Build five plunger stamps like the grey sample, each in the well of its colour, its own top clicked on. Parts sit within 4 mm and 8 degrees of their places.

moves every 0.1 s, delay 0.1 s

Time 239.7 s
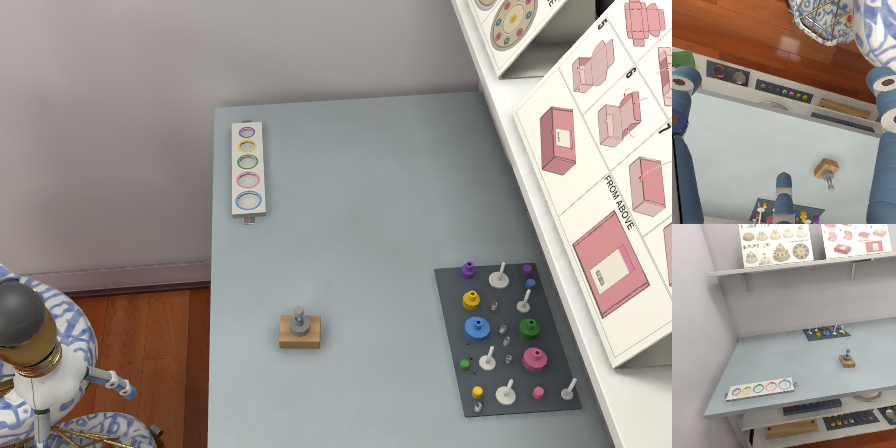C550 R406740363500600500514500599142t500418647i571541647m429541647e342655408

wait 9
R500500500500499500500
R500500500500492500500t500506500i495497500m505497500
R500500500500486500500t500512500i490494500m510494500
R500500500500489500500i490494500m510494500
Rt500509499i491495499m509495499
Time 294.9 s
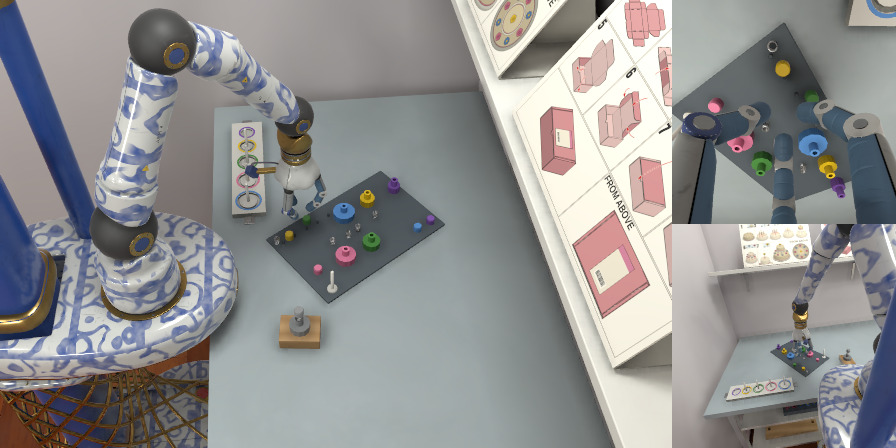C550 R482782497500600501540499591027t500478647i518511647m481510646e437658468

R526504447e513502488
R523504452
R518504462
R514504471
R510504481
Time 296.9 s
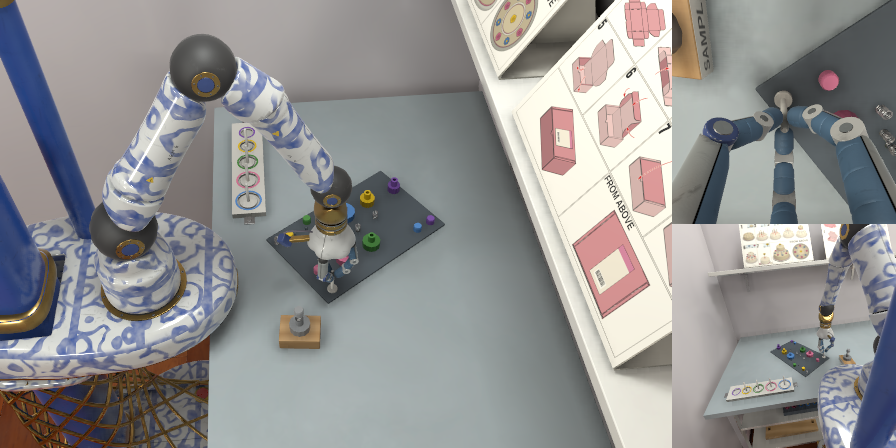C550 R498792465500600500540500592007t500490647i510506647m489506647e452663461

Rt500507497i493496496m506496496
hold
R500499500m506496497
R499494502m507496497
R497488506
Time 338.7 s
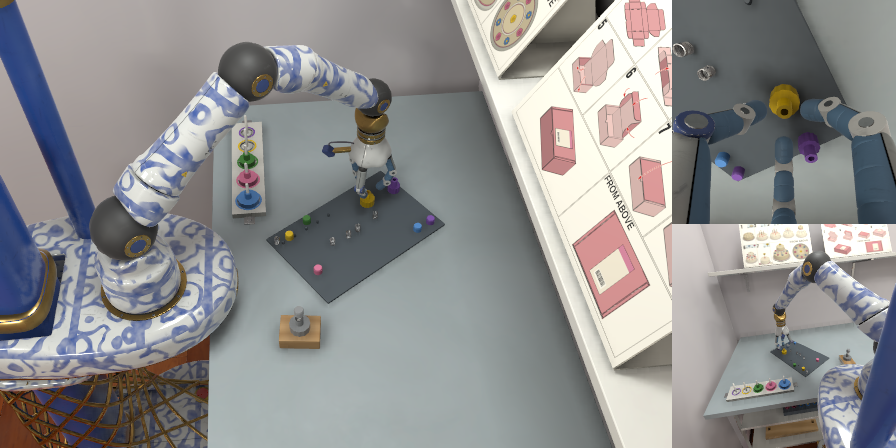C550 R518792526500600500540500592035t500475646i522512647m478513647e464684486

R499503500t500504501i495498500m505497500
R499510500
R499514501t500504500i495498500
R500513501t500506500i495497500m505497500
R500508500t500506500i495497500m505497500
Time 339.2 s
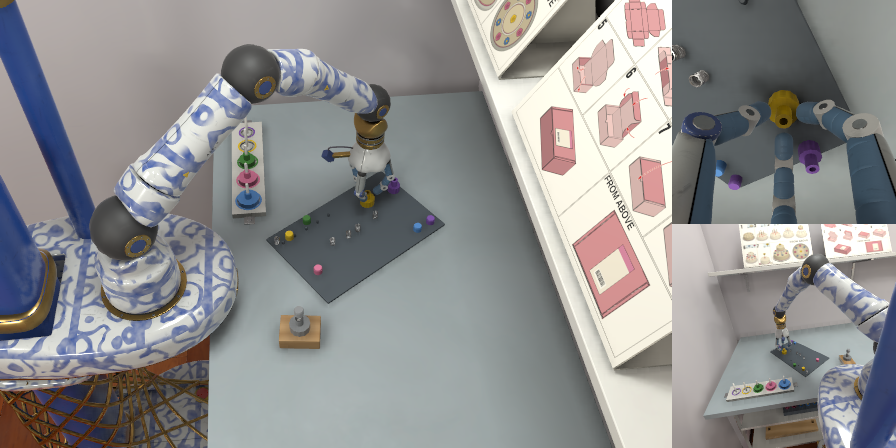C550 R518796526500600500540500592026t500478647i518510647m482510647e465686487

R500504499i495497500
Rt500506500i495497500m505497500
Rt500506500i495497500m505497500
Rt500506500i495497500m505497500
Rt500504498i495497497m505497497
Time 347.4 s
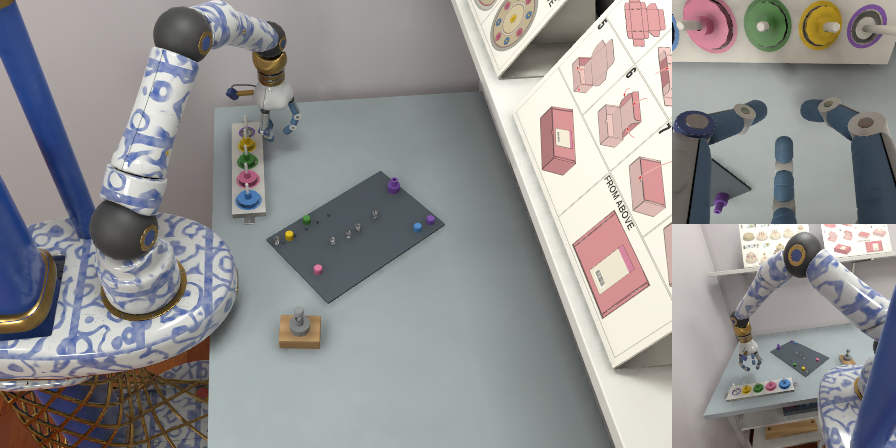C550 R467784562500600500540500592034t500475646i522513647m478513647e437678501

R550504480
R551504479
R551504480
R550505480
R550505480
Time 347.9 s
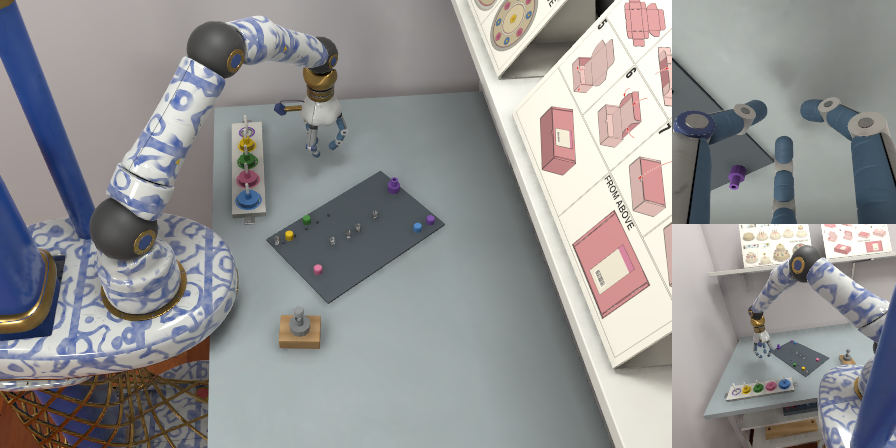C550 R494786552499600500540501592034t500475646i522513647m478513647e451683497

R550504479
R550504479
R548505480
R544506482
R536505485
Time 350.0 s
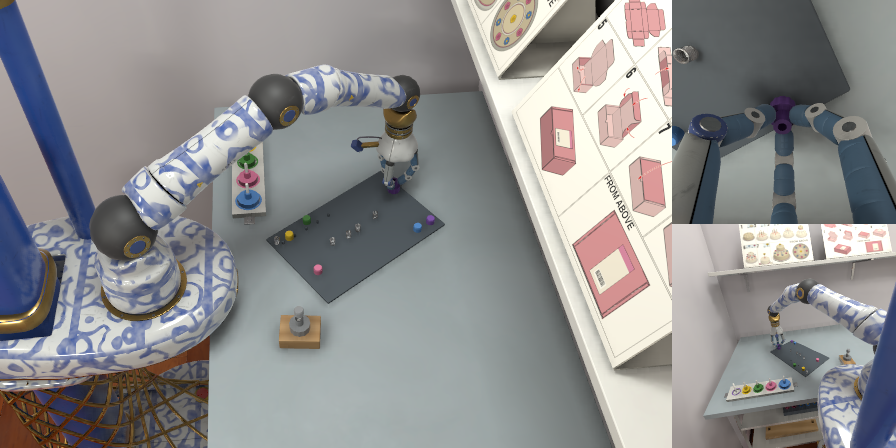C550 R534798536500600500540500592015t500483647i513507647m487508647e473704492

Rt500502499i498499499m502499499
Rt500505497i493496496m507496496
Rt500509495i487493492m512493492
Rt500512494i485491490m514491491
R498498500
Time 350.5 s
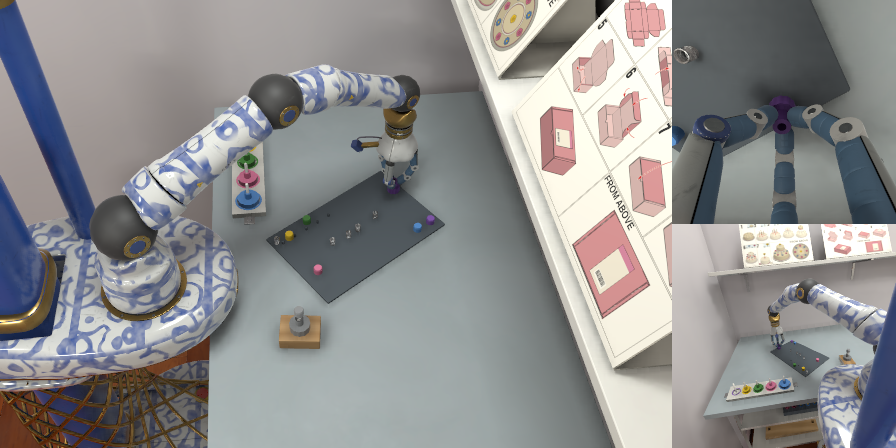C550 R534797536500600500540500592010t500485647i510506647m489507647e473704492

R495495502i486492492
R488491507i487492492e490489505
R477488513
R467485518
R460485522
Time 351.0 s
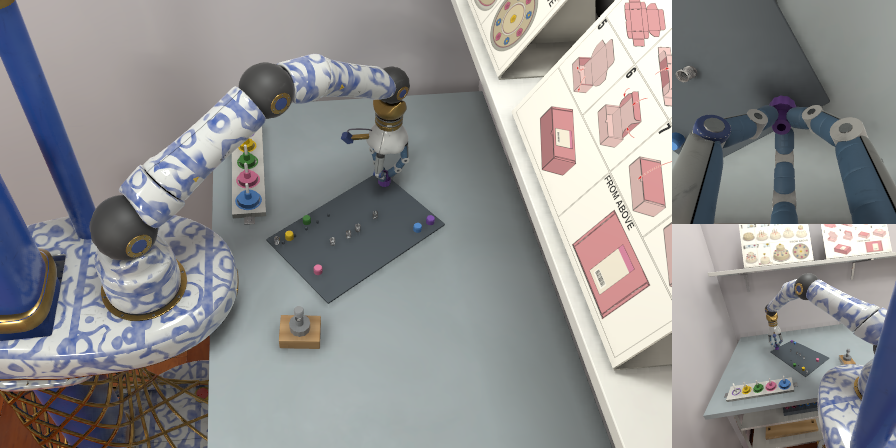C550 R528794539500600500540500592009t500485646i510506646m490507646e470700493

R455486524
R453486525
R453487525
R454487525
R454487525
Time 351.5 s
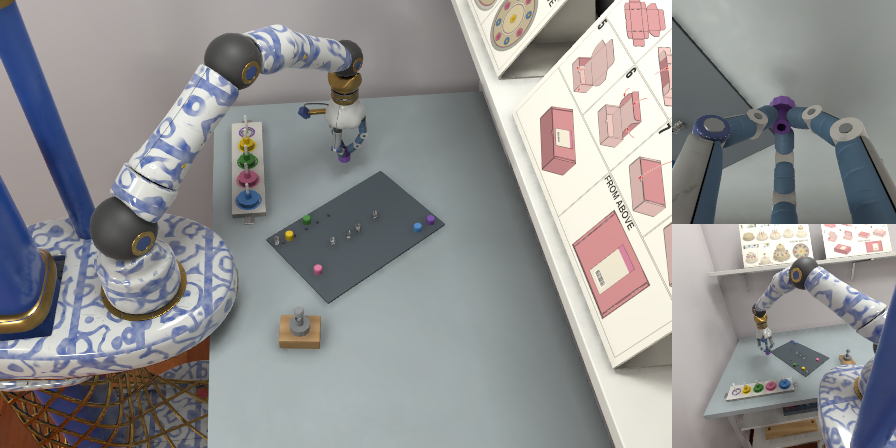C550 R502786553500600500540500592009t500485646i510506646m490507646e456688498

R454487525
R454488525
R454488525
R454488525
R454487525
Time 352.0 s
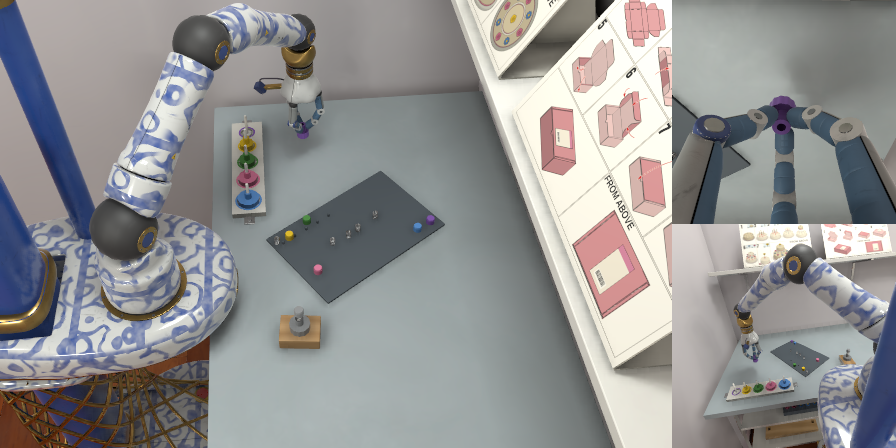C550 R477780566500600500540500592009t500485646i510506646m490507646e443682502

R454489525
R453491525
R455495524
R459503522
R466511519
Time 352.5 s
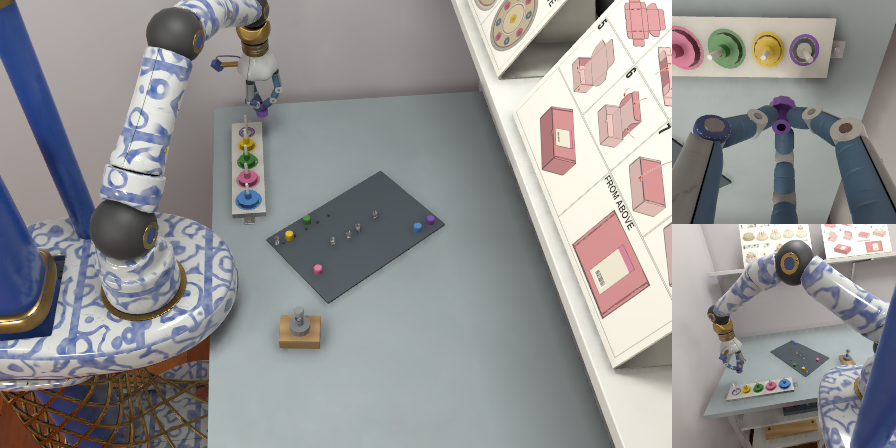C550 R453776579500600500540500592009t500485646i510506646m490507646e431682507

R476519513i488491492m512490492
R487520507
R495516502
R499510500
hold
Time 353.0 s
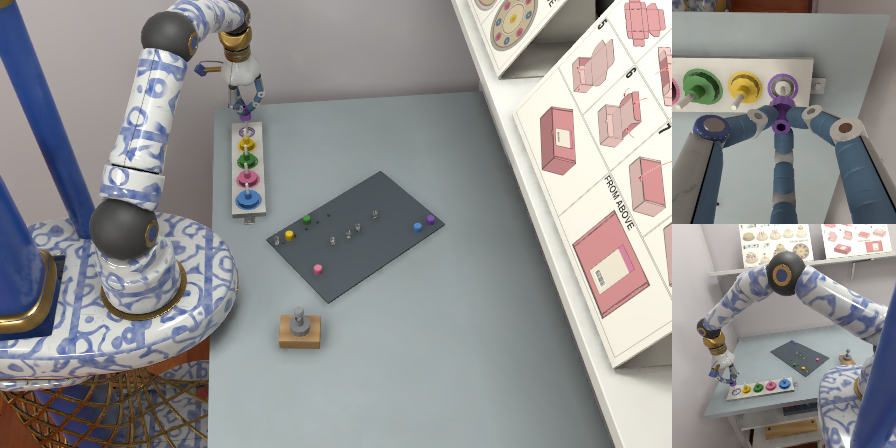C550 R444784584500600499540500592009t500485647i510505646m489506646e427687512

hold
hold
R500501500
R499503500
R499505500
R500508500
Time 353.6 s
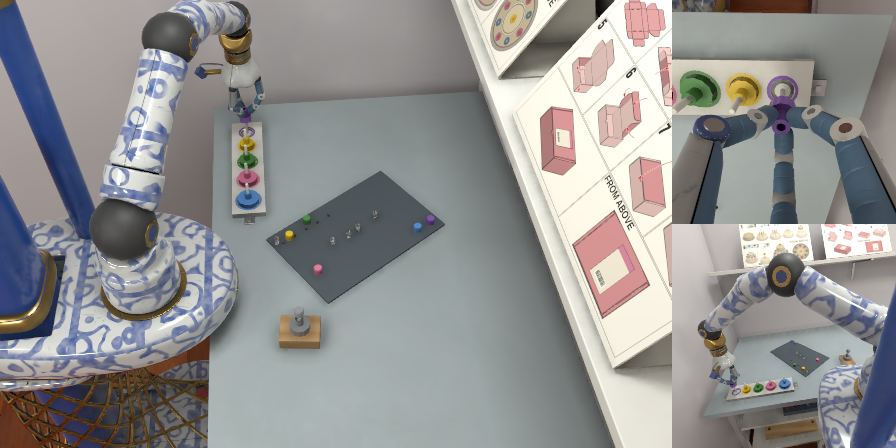C550 R444786584500600500540500592009t500485647i510505646m489506646e427688513

R500511500
R500513500
R500514499
R500513499
R500510499
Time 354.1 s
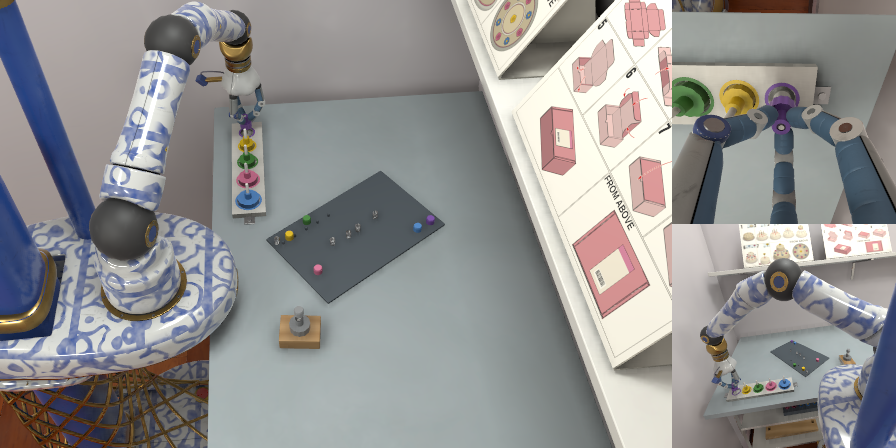C550 R444791584500600500540500592009t500485647i510505646m489506646e428690515

R499507500
hold
hold
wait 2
R501501500
R501502500
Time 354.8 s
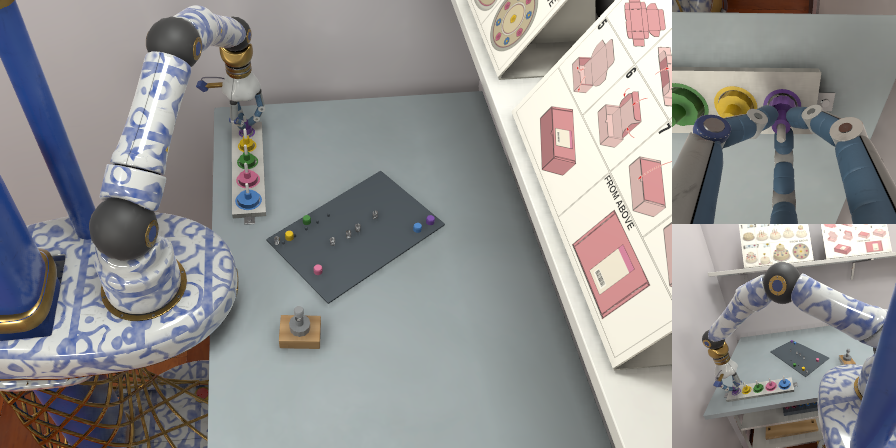C550 R443795584500600500540500592009t500485647i510505646m489506646e428692515

R501502500
R500502500i489491493e496500501
R498501499
R496501499
R499502500
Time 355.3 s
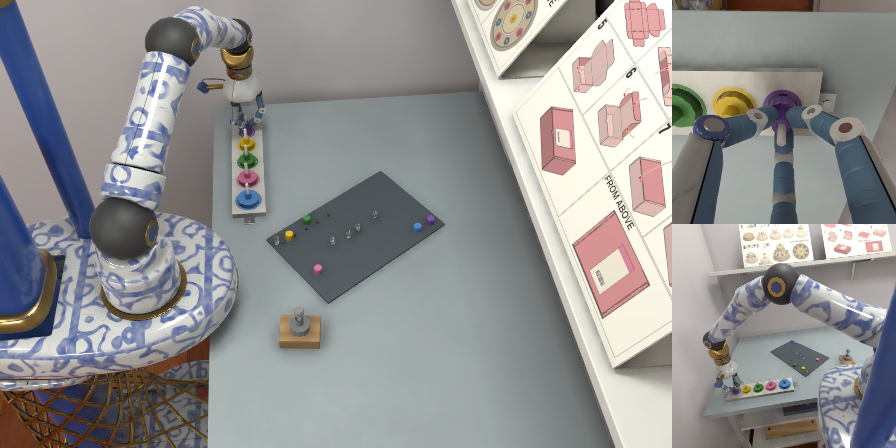C550 R443796584500600500540500592009t500485647i510505646m489506646e427692516

R501504500
R502503500
R501501500
hold
hold
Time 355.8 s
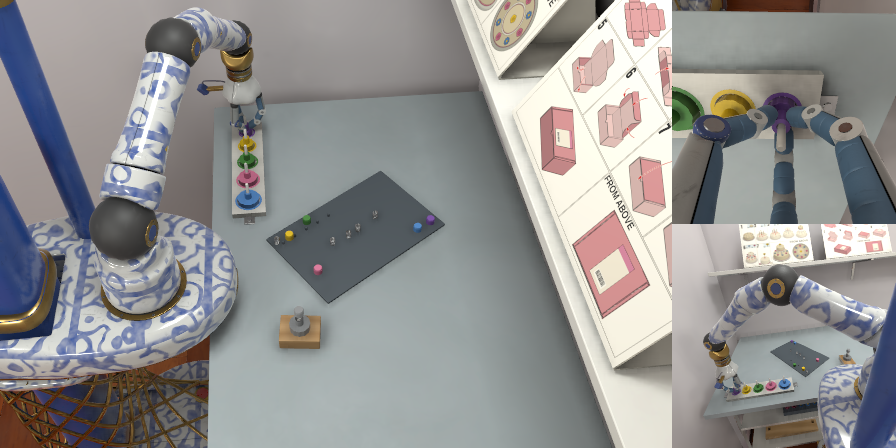C550 R444797584500600500540500592009t500485647i510505646m490506646e427693516

R500499500t500508496i492494495m508494495
Rt500502499i498499499m502498499
R500499500t500499500i501500500m499500500
Rt500499500i501501500m499501500
Rt500498500i502501500m498501500
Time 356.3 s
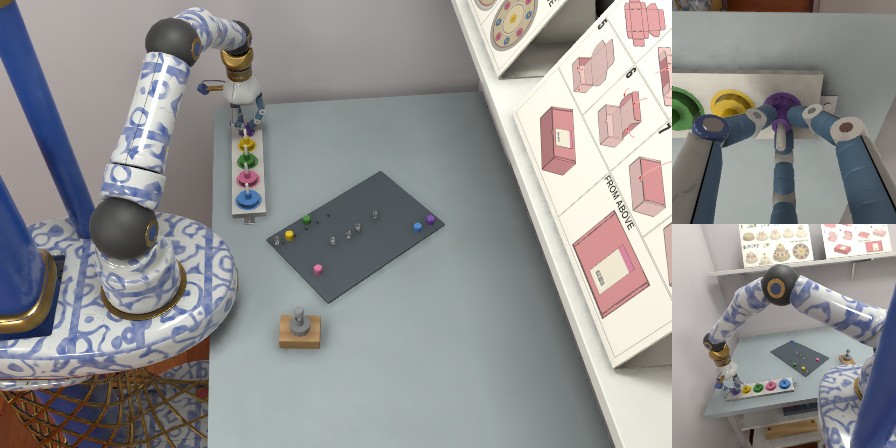C550 R444797584500600500540500592012t500483647i511506647m488507647e427693516

Rt500498500i502501500m498501500
Rt500493500i507504500m493504500
Rt500492500i510506500m491505500
hold
hold
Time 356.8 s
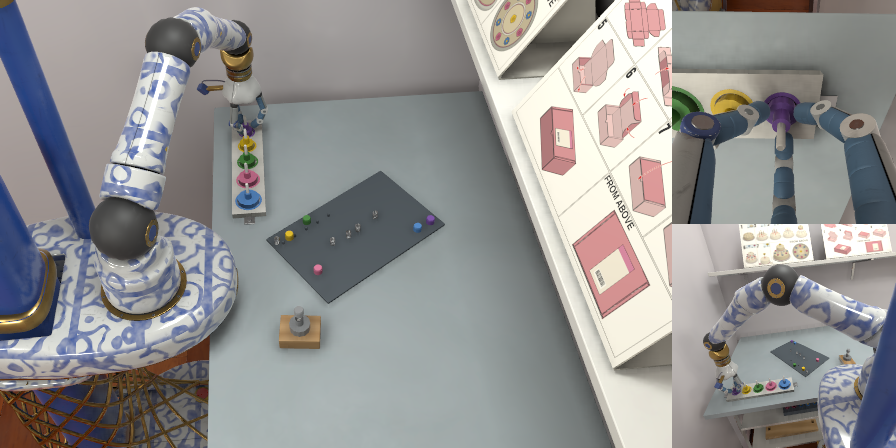C550 R444797584500600500540500592028t500476647i518510647m482511646e427693516

R500494499t500502500i500501500m499500500
R500487499m501499500
R500478499
R502472497
R506473490500501500500
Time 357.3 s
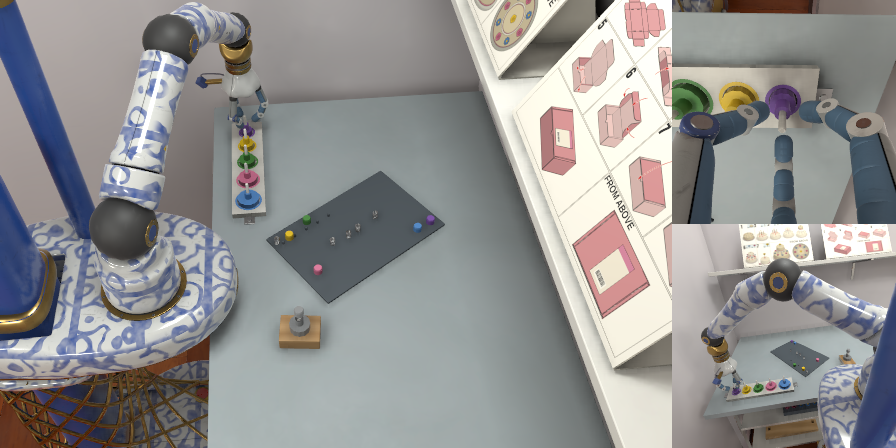C550 R444790584500600500540500592030t500477647i520512647m480511646e427690515

R512480481
R520489468500502500500
R526497457
R530501449500502500500
R533504446499503500500
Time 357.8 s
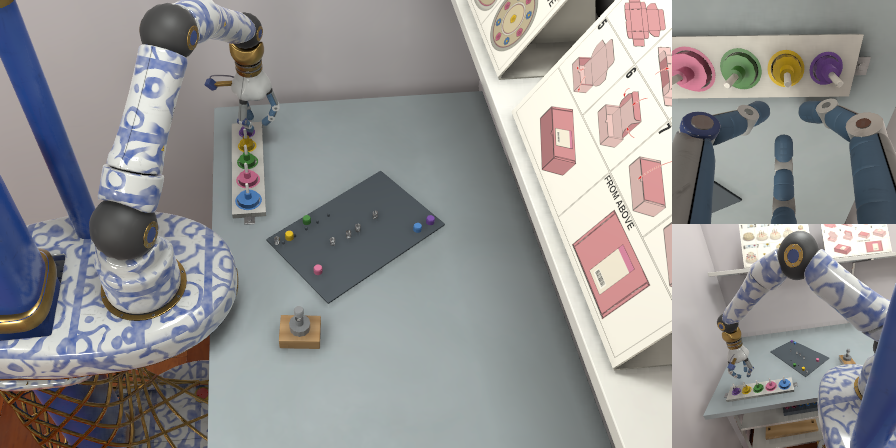C550 R453784568500600501542499591030t500477647i520512647m480511646e430678505

R534505444499503500500
R534505444499502500500
R533504444499502500500
R534504444499503500500
R534505444
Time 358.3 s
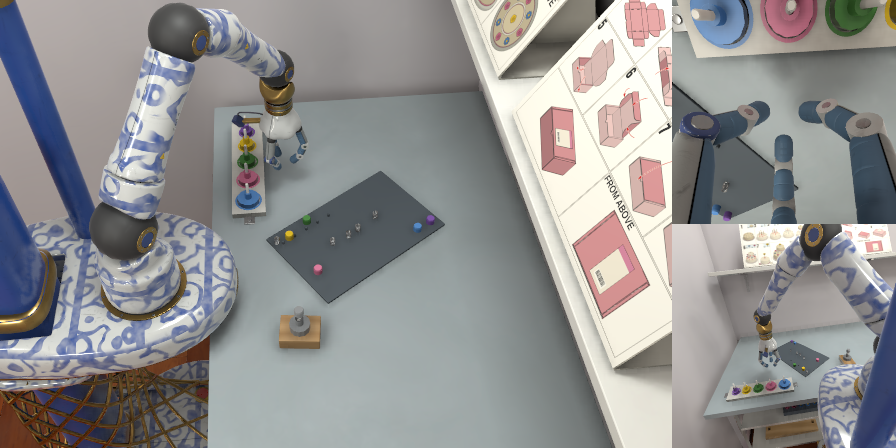C550 R471786539500600501547500588030t500477647i520512647m480511646e438669490

R533505445499502500500
R533504445499503500500
R533505446500503500500e514498480
R531506450500502500500
R527507455499502500500
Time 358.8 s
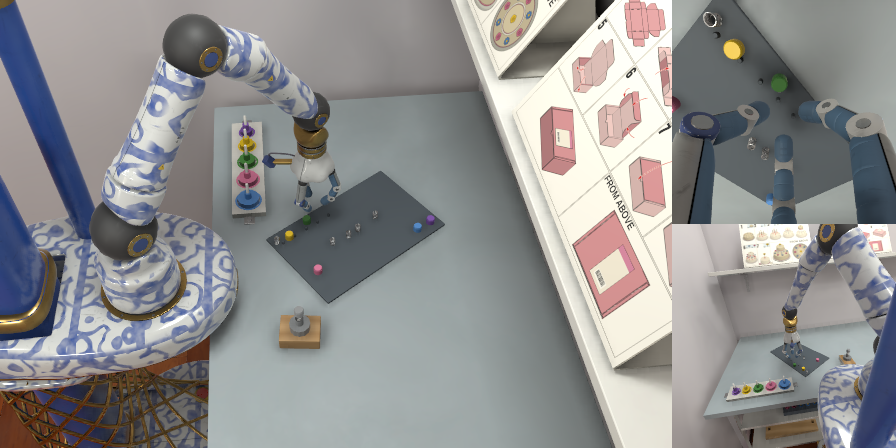C550 R489789509500600501551499586030t500477647i520512647m480511646e446666478

R521510465
R515514475
R508514487500501499500
R503511495
R500506499
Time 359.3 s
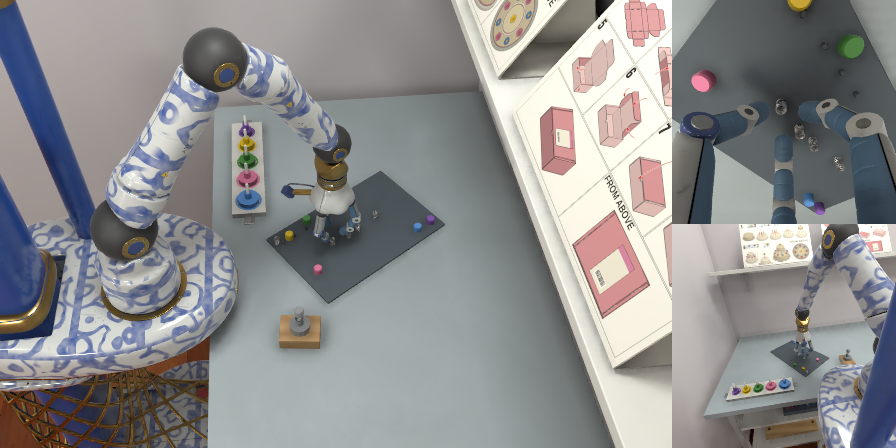C550 R498795496500600501553500585030t500477647i520512647m480511646e454668472

hold
hold
R500506499t500504500i498498500m502499500
R500513498t500506500i496497500m504498500
R501514499t500506500i496497500m504498500
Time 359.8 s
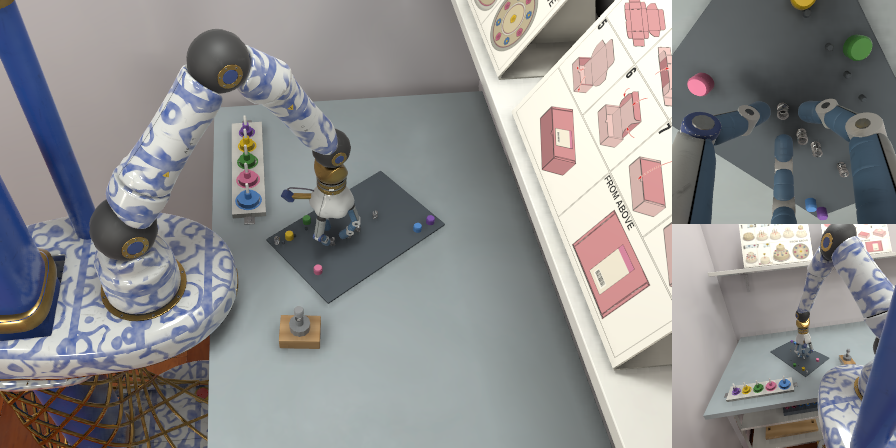C550 R498798495500600500553500585028t500479647i519511647m481511646e455669473

R500510500t500506500i495497500m504498500
R500505500t500506500i495498500m504498500
Rt500506500i495498500m504498500
Rt500505500i495497500m504498500
Ri495497500m504497500
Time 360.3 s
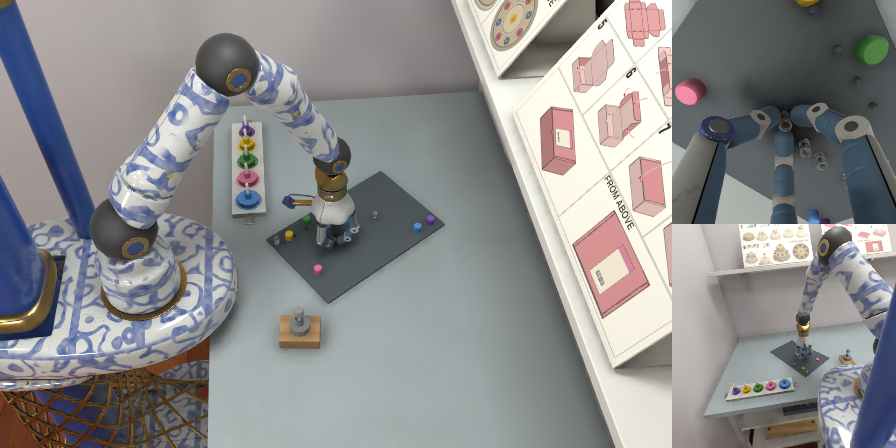C550 R498802495500600500553500585012t500488647i513508647m486508647e458672474

Rm504497500
Rt500503498i497498498m502499498
Rt500507497i493496496m506497496
Rt500508496i492495495m508496495
R499499500i491495495
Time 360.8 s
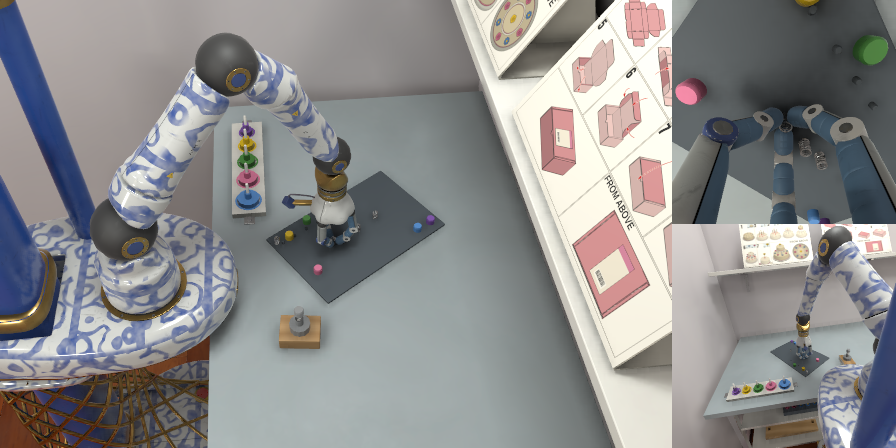C550 R498802495500600500553500585007t500491647i511506647m488507646e458672474

R497496502m508496496
R493493504
R484489509500499500500
R475486515500497500500
R466484521500497500500
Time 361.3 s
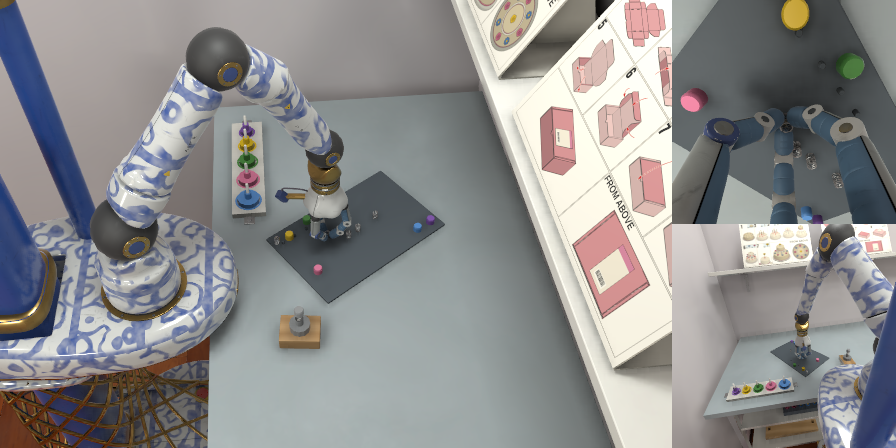C550 R493798498500600500552499586007t500491646i510506647m488507646e454669475

R461484525500497501500
R459484526500497501500
R459485526500496500500
R458486525500496500500
R458487525500497501500
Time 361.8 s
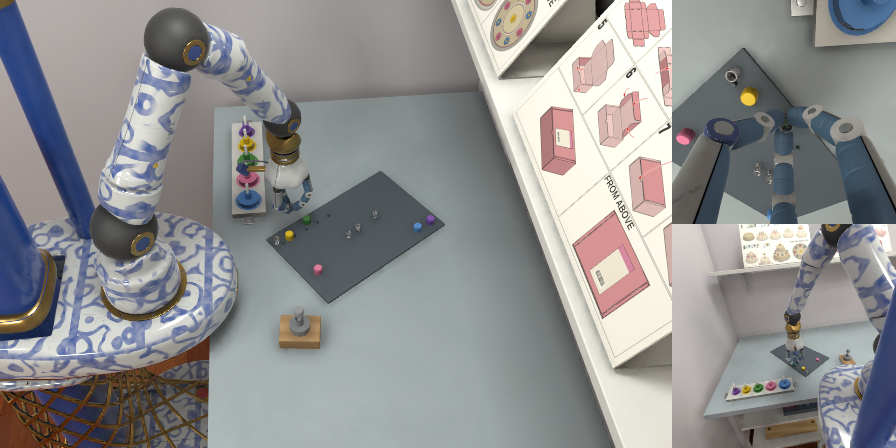C550 R472790511501600500546499589007t500491646i510506647m488507646e440662477

R459488525500497501500
R462489524500497501500
R468492520500497501500
R475495516500498500500
R483498510500499500500
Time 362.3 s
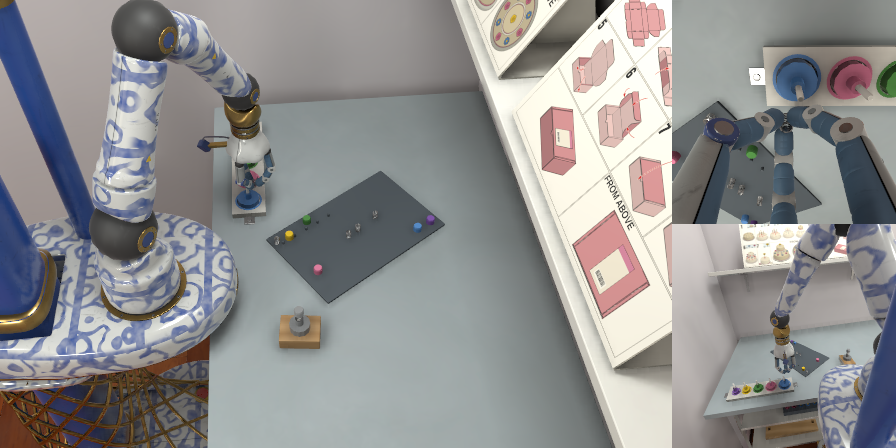C550 R453785523500600500541500591007t500491646i510506647m488507646e428659478

R490501506500499501500
R496502503
hold
hold
hold
hold
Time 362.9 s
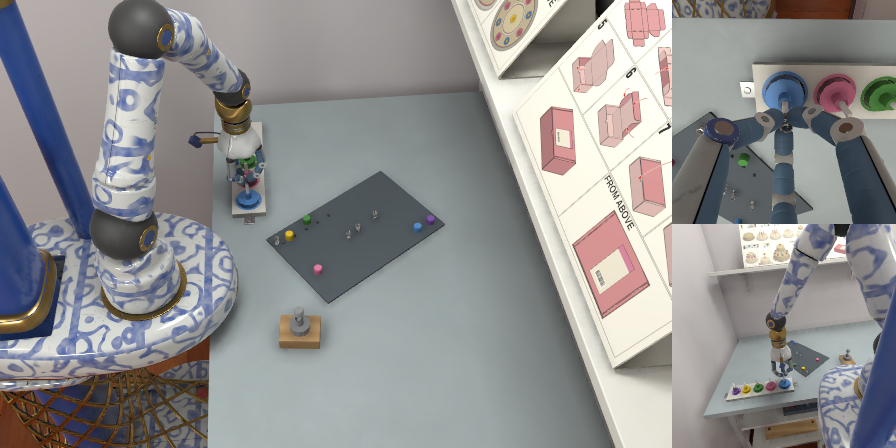C550 R449785525500600500540500591007t500491646i510506647m488507646e427659479

R501501499i491496495
R501503499
R501505499
R500506499
R500505499
R500505500
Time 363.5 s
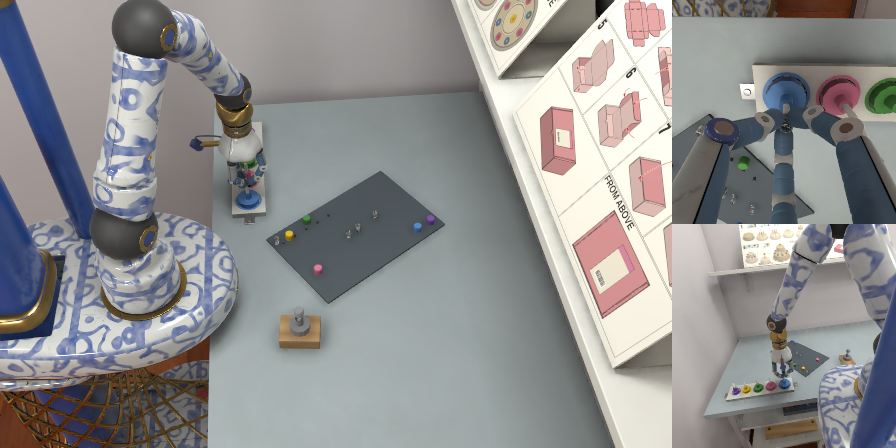C550 R449787525500600500540500591007t500491646i510506647m488507646e428660480

R500505500
R500506500
R500506500
R500506500
R500505500
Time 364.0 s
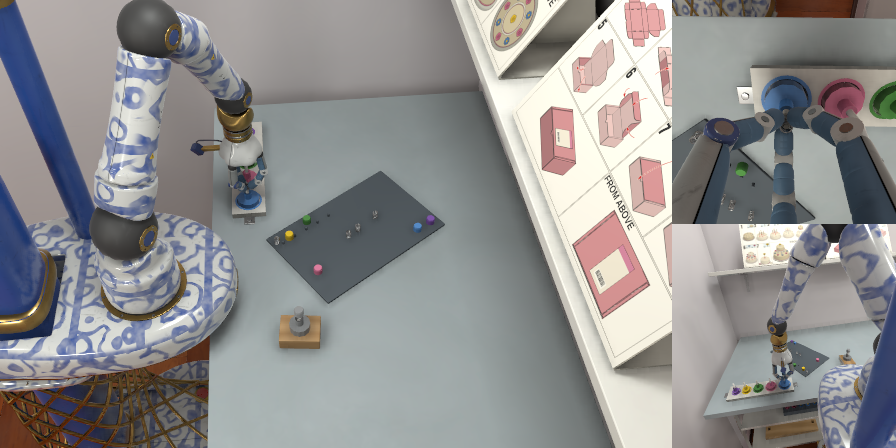C550 R449790525500600500540500591007t500491646i510506647m488507646e429661482

R500505500t500505497m509497496
R500506499
R500505500
R500503500
hold
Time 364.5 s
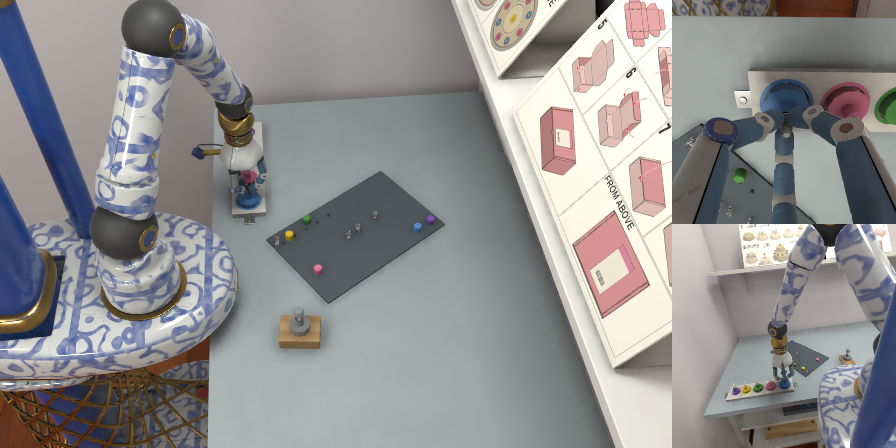C550 R449793525500600500540500591007t500491646i510506647m488507646e430663484

hold
hold
R500499500t500503499i495498498m504498498
Rt500499500i499500500m501500500
R500499500i501500500m499501500
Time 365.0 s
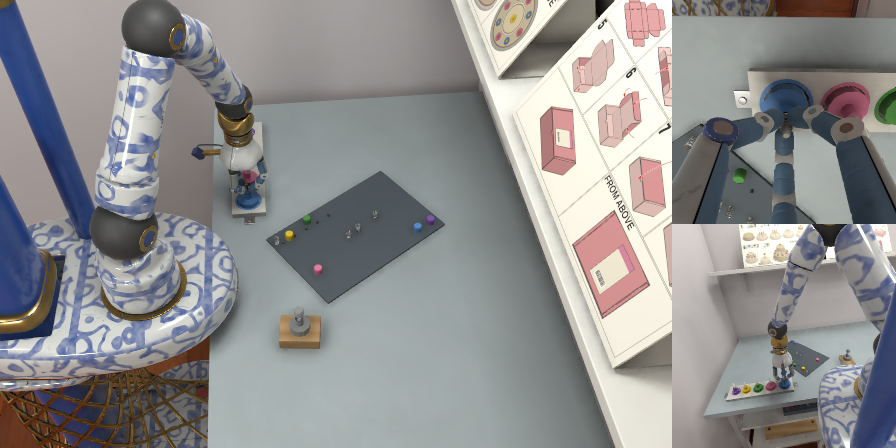C550 R449793525500600500540500591007t500491646i510506647m488507646e430663485

Rt500498500i501501500m499501500
Rt500498500i502501500m498501500
Rt500497500i502502500m498501500
Rt500490500i507504499m493504500
Rt500489500i507504499m493504500
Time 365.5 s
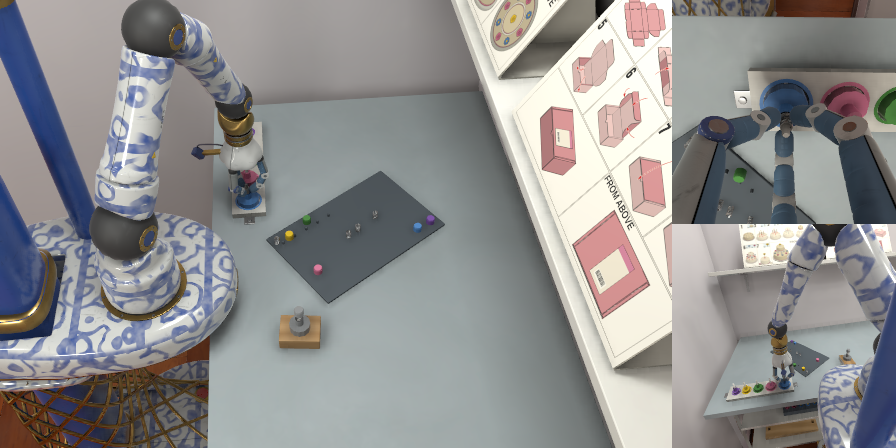C550 R449793525500600500540500591014t500487646i513508647m486509647e430663484

Ri506503500m495503500
Rm498501500
R500498500
R501493499
R504486498
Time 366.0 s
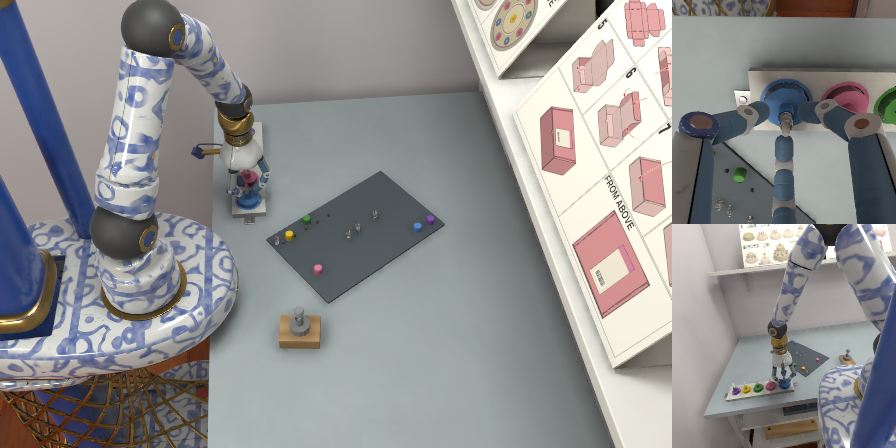C550 R449792525500600500540500591030t500477646i519511647m480512647e430663484

R510480495500502500500
R520480492500504500500
R531485487500505500500
R540493483500507500500
R545501480500508500500
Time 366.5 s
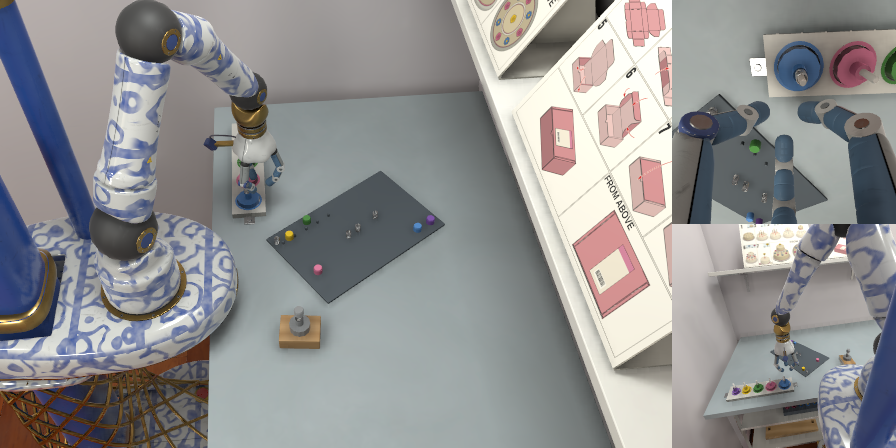C550 R459784520500600500546500589030t500477646i519511647m480512647e430659477

R547506479499508499500e519507503
R546510480499508499500e521509505
R545512481500508499500e524512504
R546513480500508500500
R545513480500508500500
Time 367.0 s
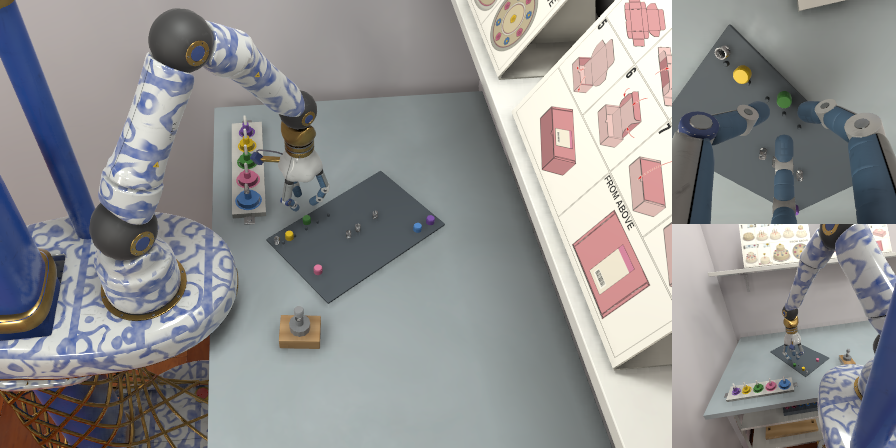C550 R484788510500600500559500581030t500477646i519511647m480512647e441663477

R543513481500507499500
R538513483500507499500
R531511486500506499500
R522509490500504499500
R514506494
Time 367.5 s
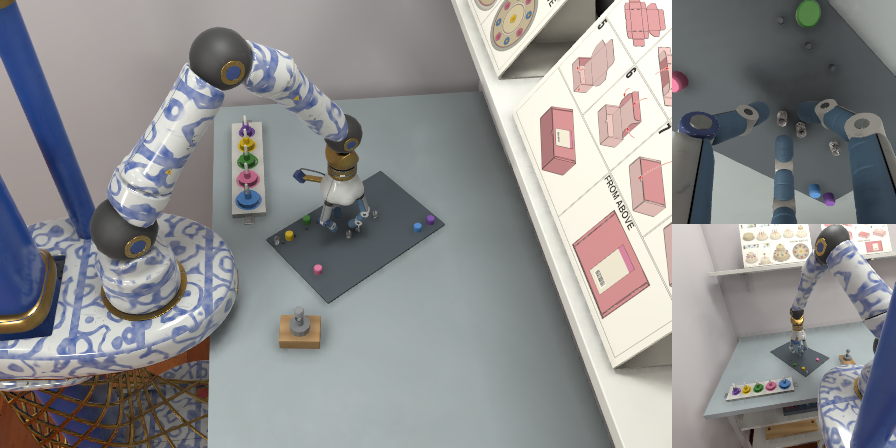C550 R504795501499600500568501573030t500477646i519511647m480512647e455671477

R508504497500501499500
hold
hold
hold
hold
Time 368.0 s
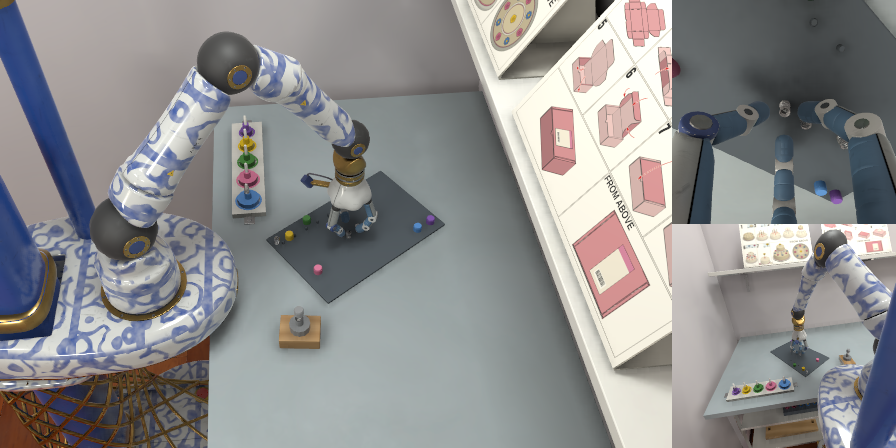C550 R507796500500600500569500572030t500477646i519511647m480512647e458673477

R500507500t500502500i498499500m502499500
R500513501t500505500i495497500m504497500
R500513501
R499510500t500505500i495497500m504497500
Rt500505500i495497500m504498500
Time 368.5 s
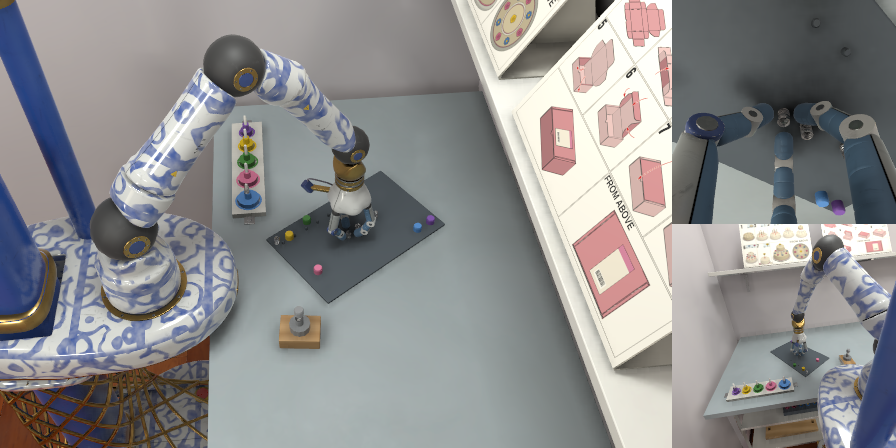C550 R507801500500600500569500572021t500481646i515509647m483509647e460676479

R500501500t500505500i495497500m504498500
Rt500505500i495497500m505498500
Rt500505500m505497500
Rt500504500m505497500
Rt500502498i495497497m504498497
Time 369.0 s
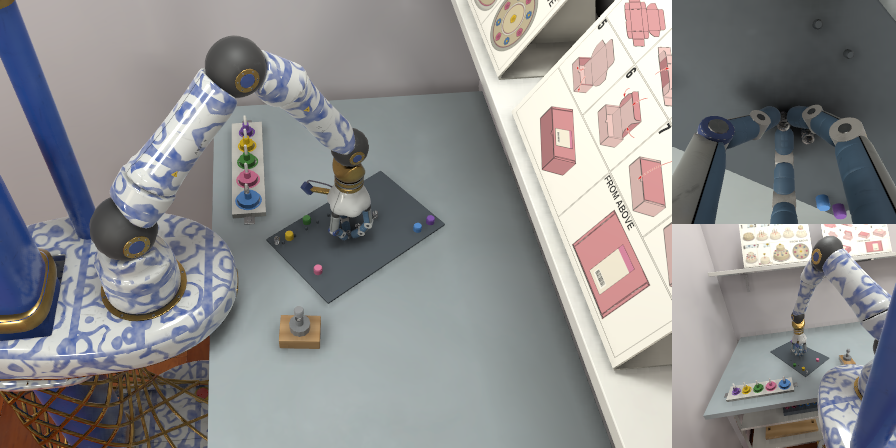C550 R507802500500600500569500572009t500488647i510506647m488507647e460676479

Rt500505497i491495495m507495495
Rt500506496i490494494m508495494
Rt500506497i492495495
R498495501i493496496m507496496
R494490504500499500500
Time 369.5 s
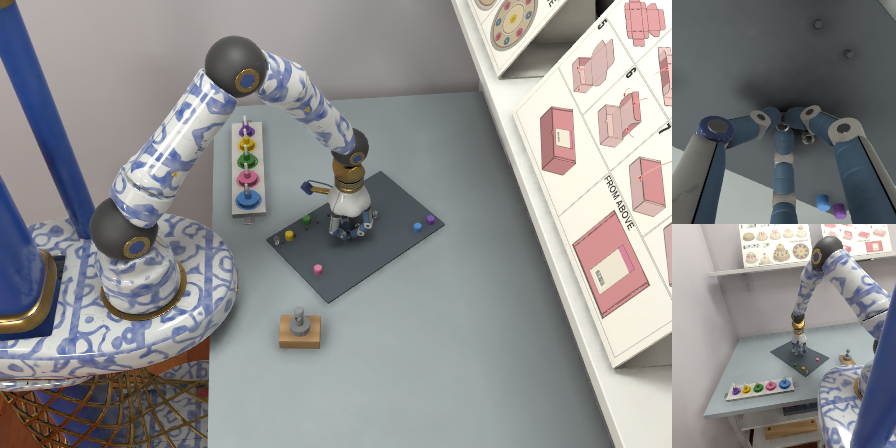C550 R507802500500600500569500572007t500488646i509505646m489506646e460676479

R485486511500497500500t500505498i494497497m506497497
R475485518500496500500t500504498i495498497m504497497
R466484524500494500500
R460486528500493501500
R458488530500493501500m505497498
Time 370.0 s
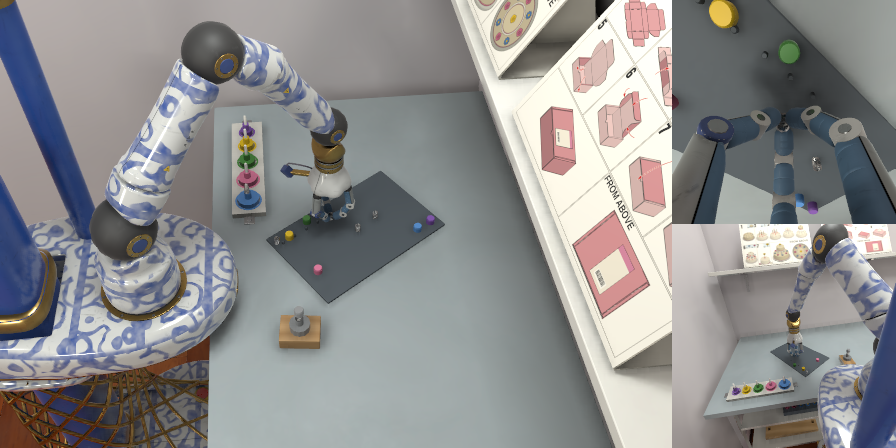C550 R495794509501600500564500577008t500488646i509505646m488507646e452670480

R458489531500493500500
R457489531500493500500
R457489530500493501500
R457490530500493501500
R458490530500493501500
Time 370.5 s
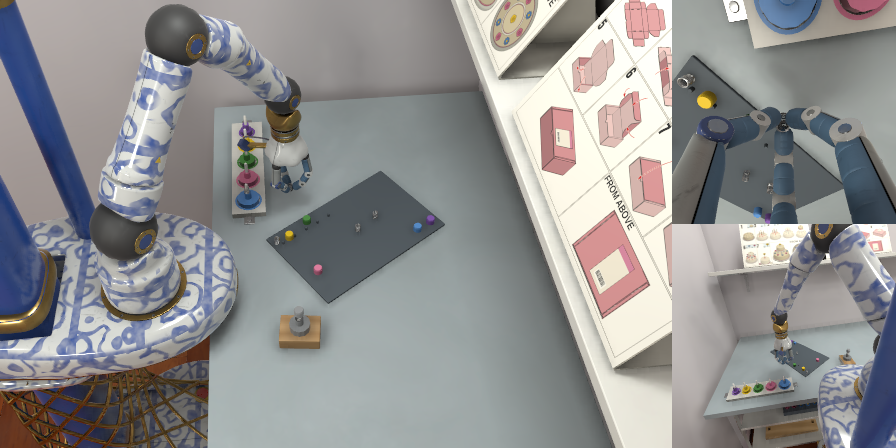C550 R472788525500600500553500585008t500488646i509506646m488507646e438665484

R459491530500493500500i496497498
R461492528500493500500
R467495524501494501500
R473497519501495501500
R482500512
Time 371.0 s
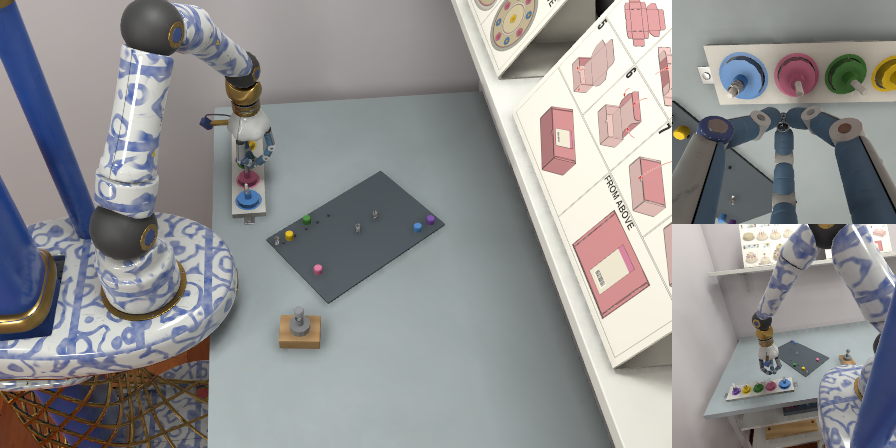C550 R452785539500600500543500590008t500488646i509505646m488507646e429664487

R490502507500498500500
R496502503
R499501501
hold
hold
hold
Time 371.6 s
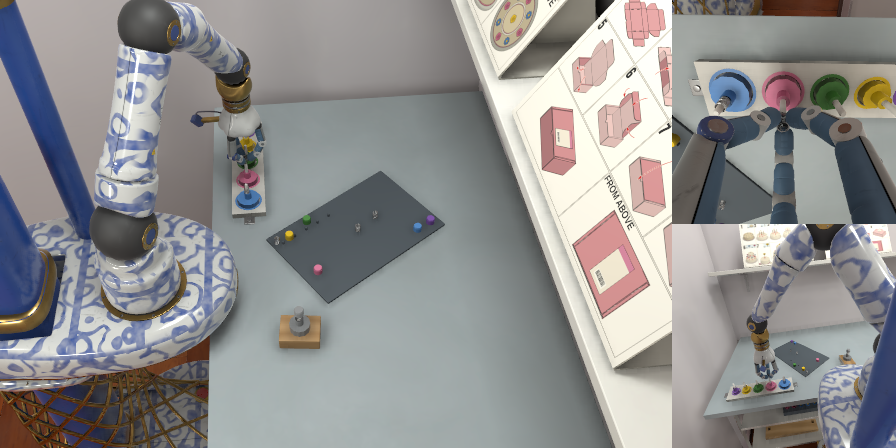C550 R448785542500600500540500592008t500488646i509505646m488507646e427665489

R501502499
R501504499
R500505500
R500505500
R500505500
R500505500
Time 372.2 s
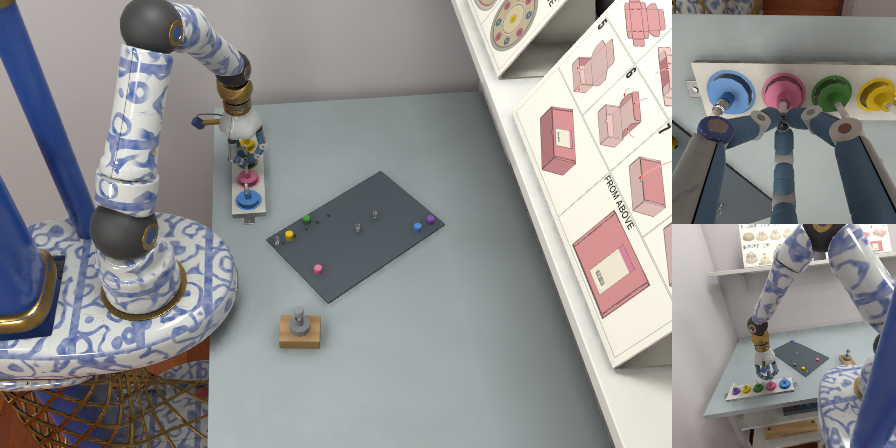C550 R448787542500600500540500592008t500488646i509505646m488507646e427666490

R500505500e498502505
R500506499
R500506499
R500506500
R500505500
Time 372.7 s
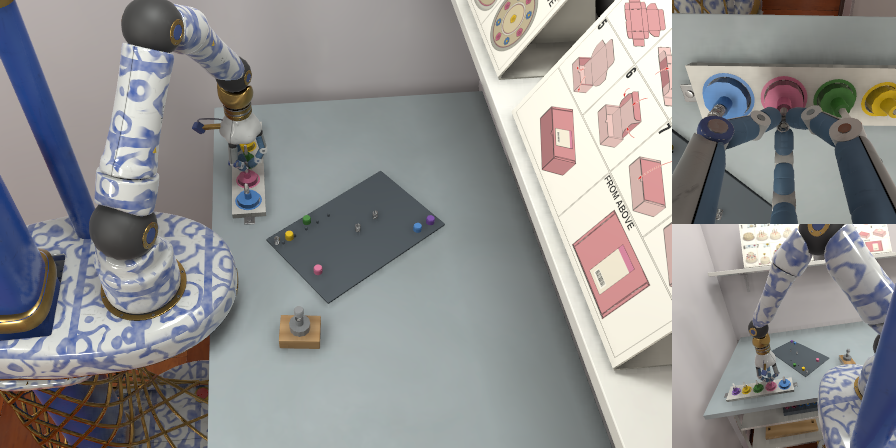C550 R448790542500600500540500592008t500488646i509505646m488507646e427667492

R500505500
R500505499
R500504500
R500502500
hold
